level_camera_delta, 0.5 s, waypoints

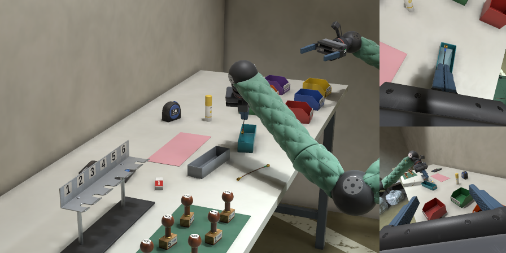R 478 535 2348, -80 10 -59, -59 -6 80, 110. L 181 648 1947, 9 81 58, 99 0 -16, 0. Camera 746, 0 33 94, 100 0 0

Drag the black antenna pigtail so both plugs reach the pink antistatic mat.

R500500500500500500500 L349503464507504503499
